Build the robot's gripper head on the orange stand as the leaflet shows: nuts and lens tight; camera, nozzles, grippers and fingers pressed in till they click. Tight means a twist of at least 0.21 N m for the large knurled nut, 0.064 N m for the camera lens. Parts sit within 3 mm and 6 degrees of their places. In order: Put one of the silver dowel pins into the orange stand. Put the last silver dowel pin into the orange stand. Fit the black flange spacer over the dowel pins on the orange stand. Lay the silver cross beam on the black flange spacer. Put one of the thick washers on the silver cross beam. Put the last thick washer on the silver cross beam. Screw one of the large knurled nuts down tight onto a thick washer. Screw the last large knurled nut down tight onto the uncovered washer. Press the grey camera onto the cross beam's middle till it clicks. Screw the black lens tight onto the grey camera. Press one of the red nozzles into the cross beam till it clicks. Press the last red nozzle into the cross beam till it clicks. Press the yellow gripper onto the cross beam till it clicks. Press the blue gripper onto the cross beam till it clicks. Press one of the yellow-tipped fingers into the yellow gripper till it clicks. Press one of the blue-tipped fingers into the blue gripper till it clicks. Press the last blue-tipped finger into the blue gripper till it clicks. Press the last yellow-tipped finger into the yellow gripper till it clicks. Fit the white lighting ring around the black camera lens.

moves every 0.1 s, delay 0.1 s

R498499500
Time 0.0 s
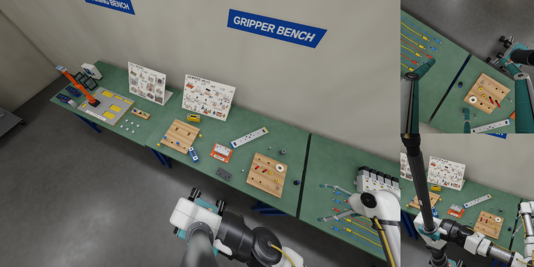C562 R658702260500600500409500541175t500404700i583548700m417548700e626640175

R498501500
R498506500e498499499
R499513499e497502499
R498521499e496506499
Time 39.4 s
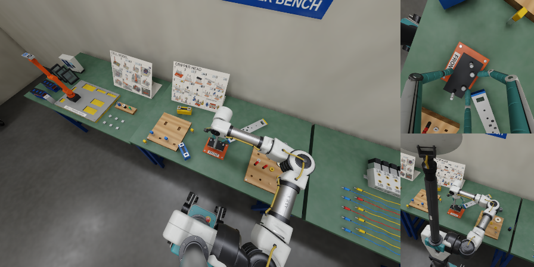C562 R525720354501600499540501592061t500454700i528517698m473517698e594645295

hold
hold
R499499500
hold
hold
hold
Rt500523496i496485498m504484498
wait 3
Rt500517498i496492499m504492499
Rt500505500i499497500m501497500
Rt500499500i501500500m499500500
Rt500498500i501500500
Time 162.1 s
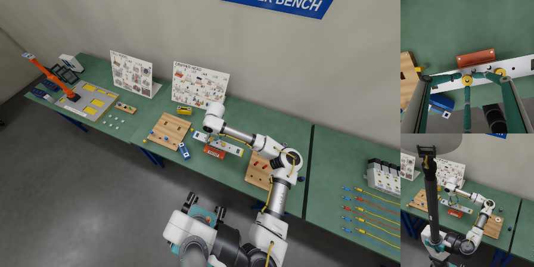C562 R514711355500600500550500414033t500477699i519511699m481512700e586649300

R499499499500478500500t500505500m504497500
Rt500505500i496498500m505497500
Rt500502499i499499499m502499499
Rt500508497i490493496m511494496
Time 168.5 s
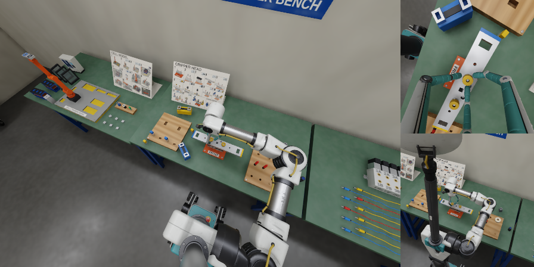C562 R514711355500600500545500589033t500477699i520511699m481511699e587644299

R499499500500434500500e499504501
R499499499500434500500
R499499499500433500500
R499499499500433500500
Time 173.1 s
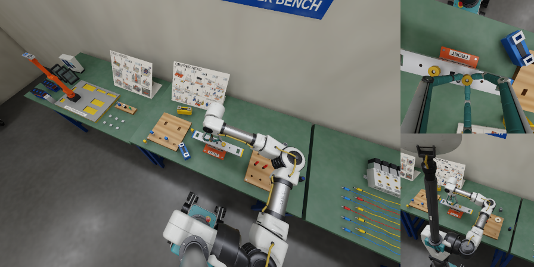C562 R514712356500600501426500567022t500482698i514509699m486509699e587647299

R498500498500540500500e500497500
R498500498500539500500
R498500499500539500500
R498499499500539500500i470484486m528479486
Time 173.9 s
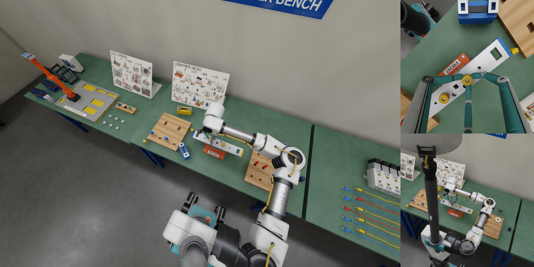C562 R514712355501600500514500599022t500482698i516507699m488511699e586645299

R498499499500531501500
R498499500500491500500i466489486m523475487
hold
Rt501522492i465490486m522474487
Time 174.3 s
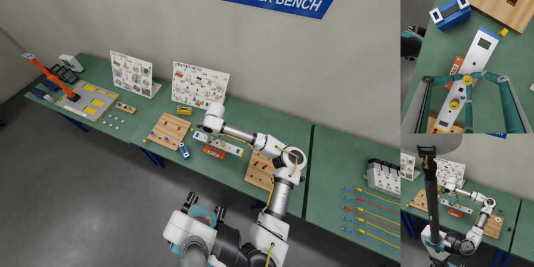C562 R514712355500600500547500588022t500483698i517506699m489512698e587644299

Rt501523492i466488485m525476486
hold
R499499499500503500500t501525491i465486484m529475484
R499499499500512500500t501525490i464485483
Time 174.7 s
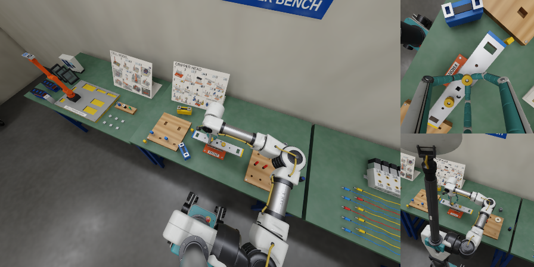C562 R514712356501600500530500595022t500482698i514509699m486510699e586645299

R499499499500520500500t501525490m529474483
R499499499500525500500t501525490i463486483
R499499499500523500500t501525491i463488484m527472484
R499499499500515500500
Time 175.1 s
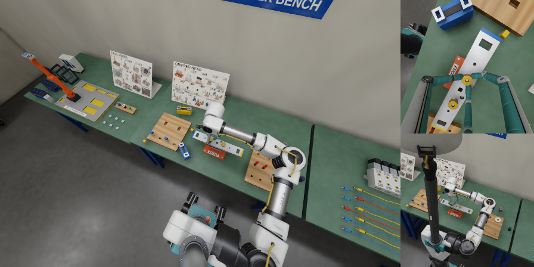C562 R514712355501600500547500588022t500483698i516507699m488511699e586645299

Rt501525491i462490484m526471484
R498499500500503500500
Rt501525491i461491483m525470484
hold
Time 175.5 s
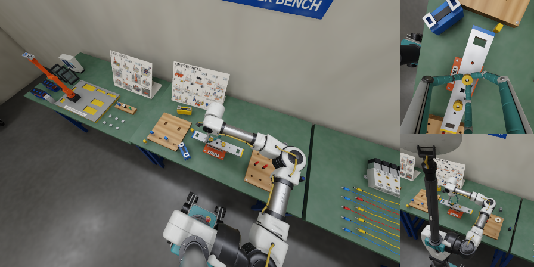C562 R514712355500600500558500581022t500483698i516507699m488511699e586645299

Rt501515495i477492492m517484492
Rt500503499i496499499m503497499
Rt500499500i501500500m499500500
Rt500499500i501501500m498500500
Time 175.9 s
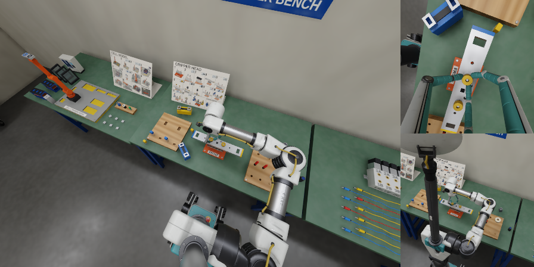C562 R514712355500600500558500581022t500482698i517507699m488511699e586645299

Rt500498500i501502500m498500500
Rt500498500i501502500m498500500
Rt500495500i504503500m494501500
Rt500496501i503503500m494500500
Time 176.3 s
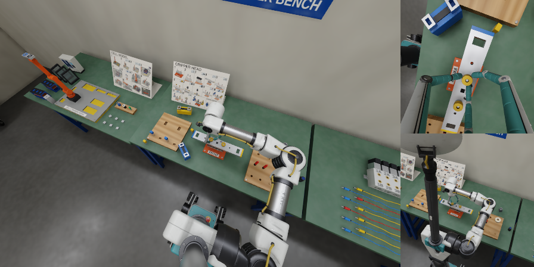C562 R514712355500600500559500581029t500479699i519509699m485513699e586645299

Ri502503500m495500500
hold
Ri500501500
Ri500501500
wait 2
R501489499m499499500
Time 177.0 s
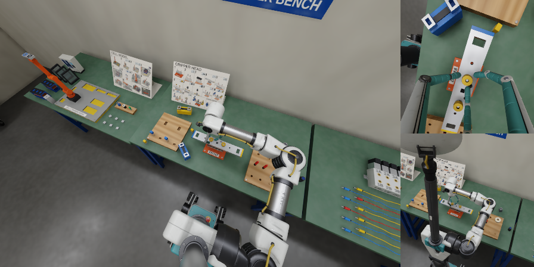C562 R514712355500600500559500581038t500475699i522513699m479513699e586645299

R505479499500499499500t500497500i503502500m497501500
R521476499500496499500t500496500m496501500
R540482499500493500500e527491483
R558489499500491500500m499501500
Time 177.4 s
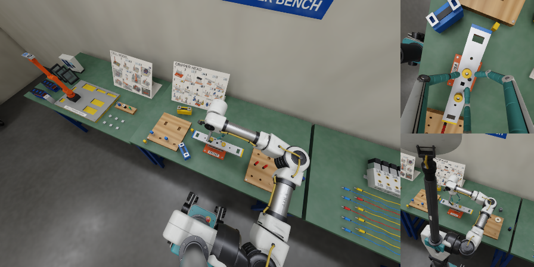C562 R519706355501600500557499582044t500472699i525514699m475514699e588642298

R568492499500490500500
R572495498500489500500
R574497498500488500500
R574499498500488500500
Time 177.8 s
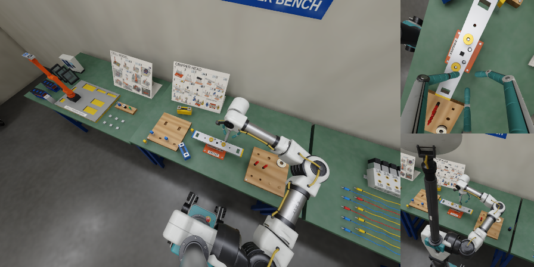C562 R543703355500600500546500589045t500471699i525514699m475515699e602642289

R573500498500488499500e532503468
R573501499500488499500
R573501499500488499500
R573503498499488499500
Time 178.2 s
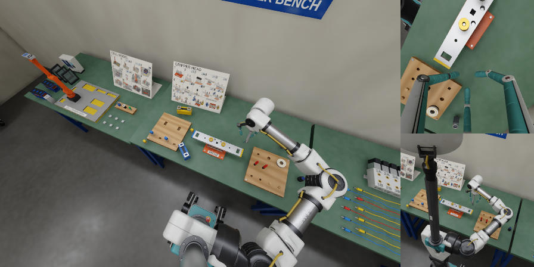C562 R570704355500600501532499595045t500471699i525514699m475515699e614643277

R573504498499488499500
R573506498500488499500e516505478
R573507498500488499500e514504479
R571509498500488499500e510505485
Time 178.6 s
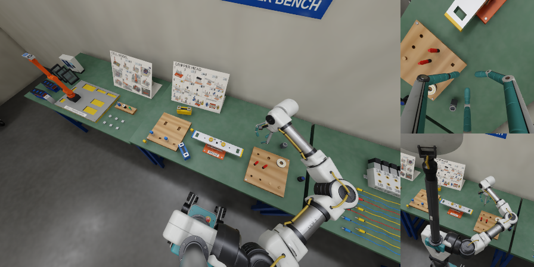C562 R596706355500600500517500598045t500471699i525514699m475515699e621645268

R567510499500489499500e507506488
R562512499500490499500
R556512499501491499500
R548514498501492499500
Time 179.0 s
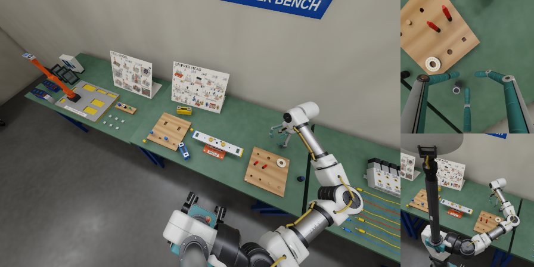C562 R620710355500600500504500600045t500471699i525514699m475515699e624647264

R542515498500493499500
R533517498500493499500
R525518500500494499500
R516518500
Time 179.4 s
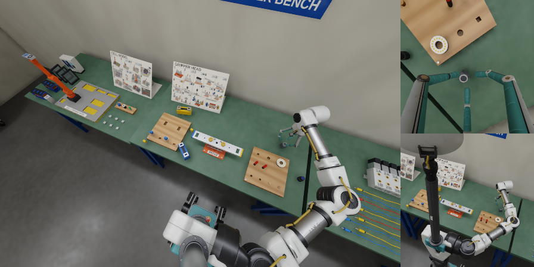C562 R635716355500600500495500600045t500471699i525514699m475515699e624650263

R508515499500498500500
R503509499
hold
hold
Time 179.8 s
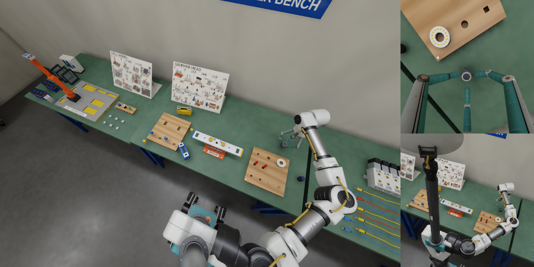C562 R639722355500600500492500600045t500471699i525514699m475515699e624653263

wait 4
R498498499
hold
hold
R499505499500501499500
R499511499500503499500
R499516499500503500500e499506500
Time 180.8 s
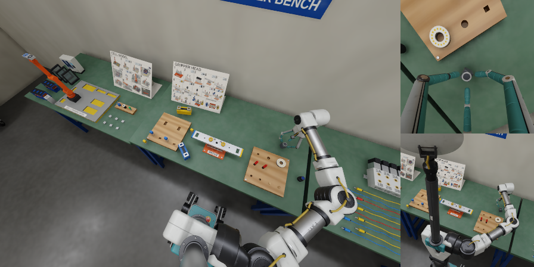C562 R639722355500600500492500600045t500471699i525514699m475515699e624653263

R499515499
R498512499
R498509499t500503500i498499500m502499500
R498505499t500505500i496498500m504497500
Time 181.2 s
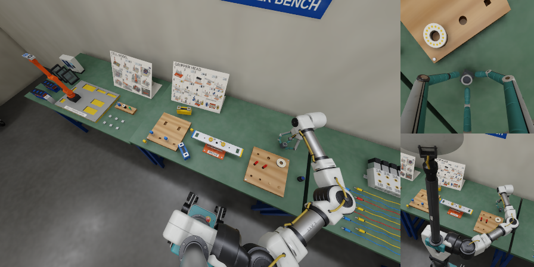C562 R639727355500600500495500600045t500471699i525514699m475515699e624655263

R499502499t500505500i496498500
Rt500505500i496498500m504498500
Rt500505500i496497500m504498500
Rt500505500i500499500m504498500
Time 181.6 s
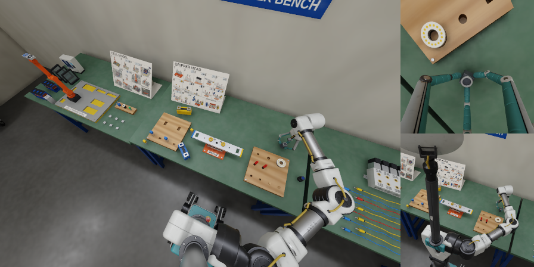C562 R639730354500600500495500600035t500477699i521512699m479512699e624656263

Rt500501500i498499500m502499500
Rt500505498i492496497m507496497
Rt500507497i488494496m510494496
Rt500506498i491496497m508496497
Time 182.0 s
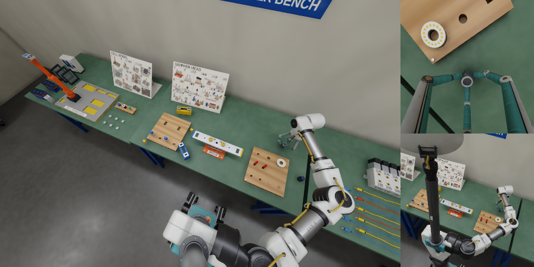C562 R639730354500600500495500600032t500480700i520511700m481511700e624656263

Rt500505499
Rt500504499
hold
hold
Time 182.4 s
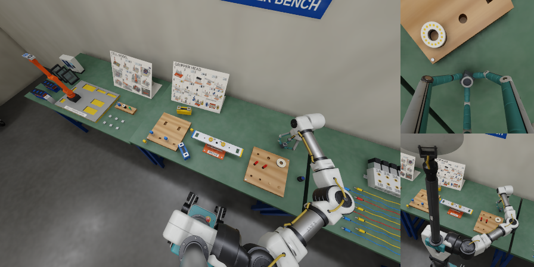C562 R639730354500600500495500600030t500480699i520511699m481511699e624656263

R498490500
R496482500500501500500
R491472499500502500500
R484468498500503500500
R475464499500504499500t500506499i490496498m509496498
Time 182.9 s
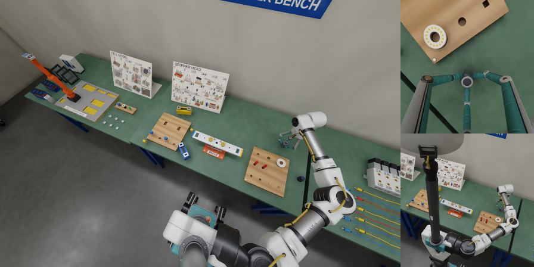C562 R638725354500600500496500600030t500480699i520511699m481511699e624654263

R465464499500505500500t500506498i489495497m511496497e500485500
R453466499500506500500t500507498i488494497m512495497e499485502
R444467498500507500500e498486503
R435469498500507500500i488494496e496488506
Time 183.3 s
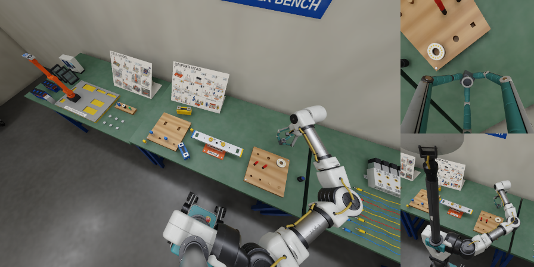C562 R627713354500600500502500600030t500481699i519512699m481511699e625649262

R428471497500508500500e494488509
R425474498500508501500
R423476497499508501500
R423479498499508501500
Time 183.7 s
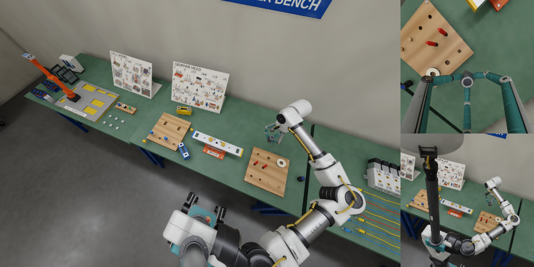C562 R603703354501600501511499599030t500481699i519511699m481511699e623644264

R423482498499508501500
R425486498500508501500e482490523
R428487498500507500500
R432490497500507500500
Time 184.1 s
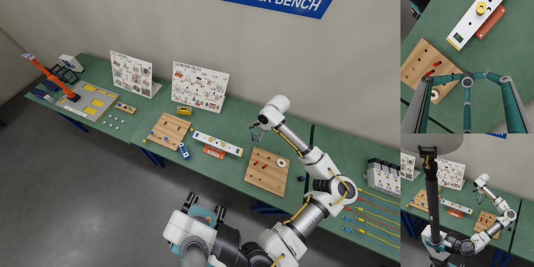C562 R576697353500600500521500598030t500481699i519511699m481511699e617641273

R436492498500506500500
R440494498500506501500
R444495498500506501500
R448498498500505501500e478494519
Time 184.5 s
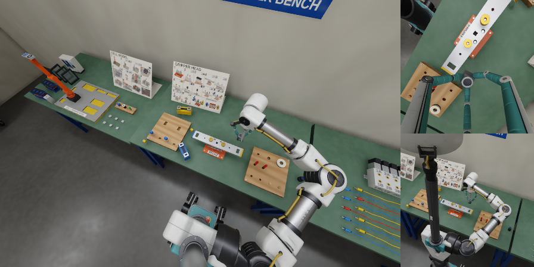C562 R556694352501600500528500596030t500481699i519511699m481511699e609637282

R452500498500505501500
R456502498500504501500
R460504498500504501500i487495496m513495496
R466506499500504500500
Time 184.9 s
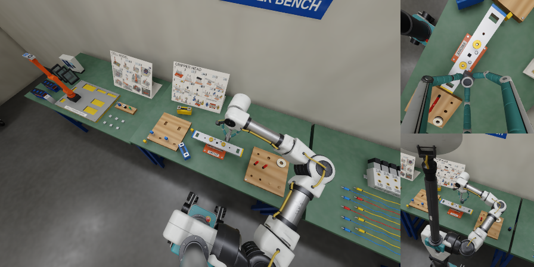C562 R536694352500600500535500594030t500481699i519511699m481511699e601636289

R471509499500503500500
R478512499500502500500
R485515499
R492514499501501500500
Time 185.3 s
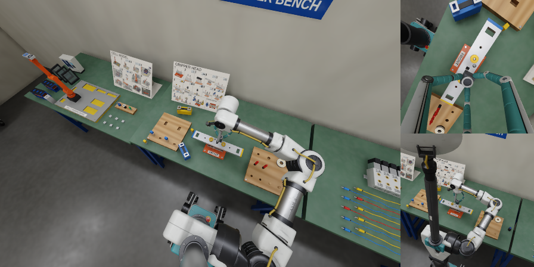C562 R526698352500600500539500592030t500481699i519512699m481511699e595637293

R496513499
R498508499
R499503500500500500500
hold
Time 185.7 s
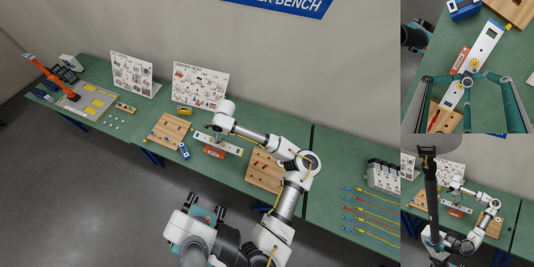C562 R524703351500600500540500592030t500481699i519512699m481511699e595640294

hold
hold
R498501498501502499500
R497503497502503499500
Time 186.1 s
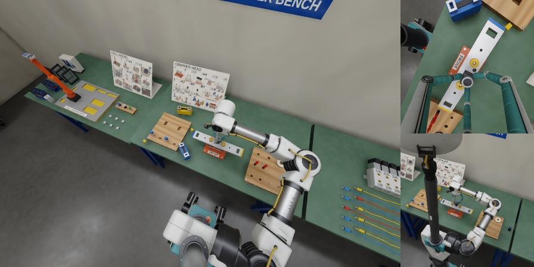C562 R524703352500600500540500592030t500481699i519512699m481511699e595640294

R497504498502503499500
R498504499
R499504499500501500500
R499504499
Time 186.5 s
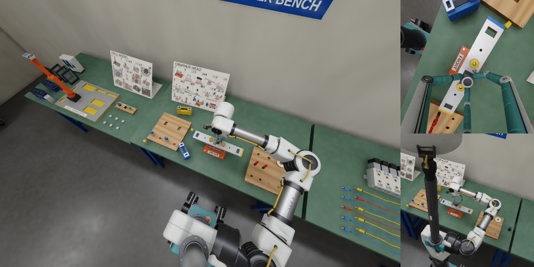C562 R524705351501600502543498590030t500481699i519512699m481511699e595640294

R499504499t500505499m514496496
R499504499
hold
hold
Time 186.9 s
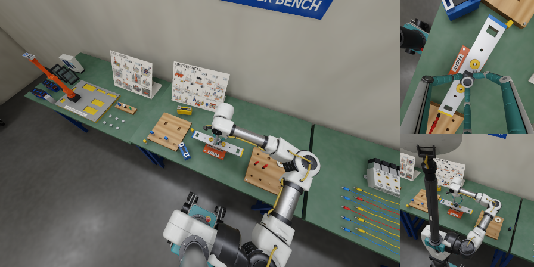C562 R524707351501600502543498590030t500481699i519512699m481511699e595641294

hold
R498501500t500508498i484494495m517494495
R498504500499500499500t500516495i474488490m526488490
R498506500t500521492i468485486m533484486
R499507500i467484486
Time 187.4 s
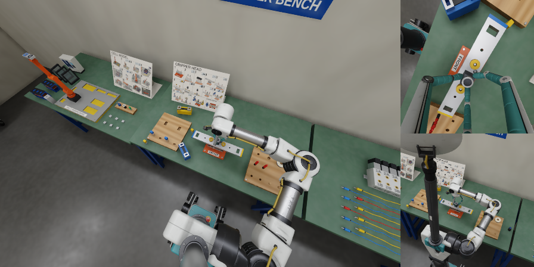C562 R524707351501600501543498590029t500482699i519512699m481511699e595642294

R499508499t500519493
R499510500m533484486
Rt500518494
R499508500
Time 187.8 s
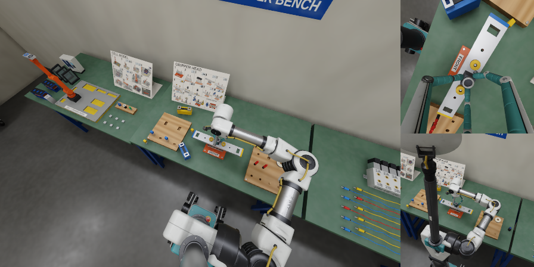C562 R524709352501600501543498590027t500484697i518512699m482511699e595643295

R500504500t500521493i470482488m530483488
R500500500
R499498500
R499497500
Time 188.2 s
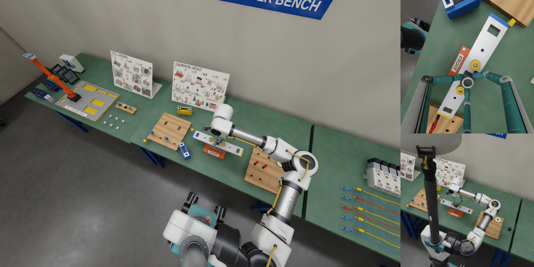C562 R524708352501600501543498590027t500483698i518510698m482510698e595643295

R499497499
hold
hold
hold
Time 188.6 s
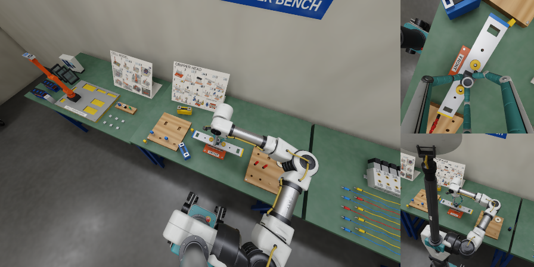C562 R524708351501600501543499590027t500483698i519510699m482510699e595642294

R499496500
hold
hold
R499499499t500522492i470484487
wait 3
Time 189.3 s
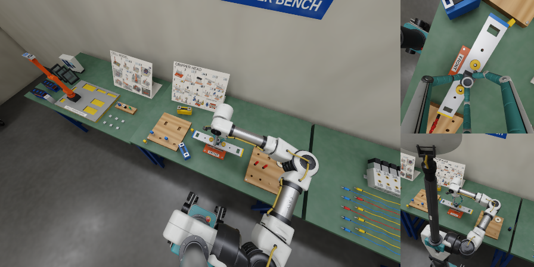C562 R524708351501600501543499590027t500482698i519510699m482510699e595642294

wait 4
Rt500521492i471485488m528485488
Rt500510497i486493496m514493496
Rt500499500i500500501m500500501
Ri501500500m499500500
Rt500499500i501500500m499500500
Rt500499500i501501499m499501499
Rt500497500i502501500m498502500
Rt500493501i504503500m496503500
Rt500493501
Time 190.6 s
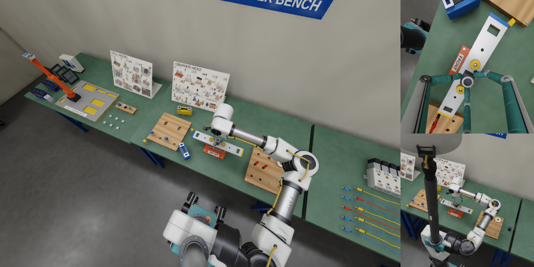C562 R524708351501600501543499590036t500478698i522512699m479512699e595642294

Ri502502500
Rt500498500m499501500
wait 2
R498497500
R499486499
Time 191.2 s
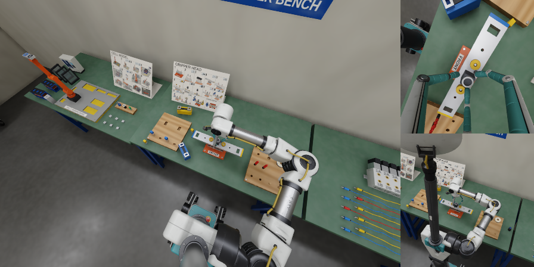C562 R524708351501600501543499590045t500472699i525514700m475514699e595642294

R502473498500499500500t500502500i498499500m501499500
R516468492500494500500t500504499i494497498m506497498
R533471485500488500500t500501500i498499500m501499500
R553479478500481500500
